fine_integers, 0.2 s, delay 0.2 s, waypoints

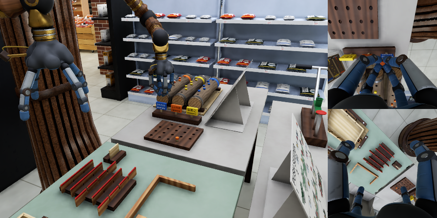R 474 -423 339, 0 0 -100, 0 100 0, 195, tips 0 -110 179, 109 0 179, 0 109 179, -109 0 179. L 479 203 153, 1 0 -100, -68 -73 -1, 10, tips 0 15 179, 14 0 179, 0 -15 179, -15 0 178. Base. Camera 1100 -882 621, -45 79 -41, 87 48 -2
47386,-42274,33879,-10,-31400,-24,19540,0,-10959,17893,10939,2,17899,0,10940,17899,-10939,2,17899,47852,20295,15314,-29183,11565,-192,999,0,1498,17882,1442,-20,17875,-45,-1462,17886,-1527,26,17832,0,0,0

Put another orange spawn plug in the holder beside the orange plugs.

47390,-42305,33875,-8,-31409,12,19540,0,-10955,17894,10935,2,17901,0,10935,17900,-10935,2,17900,45348,30095,17048,-29215,11574,33,0,0,710,17505,217,-10,17154,44,-207,17177,-386,30,17201,-7,-2,-1
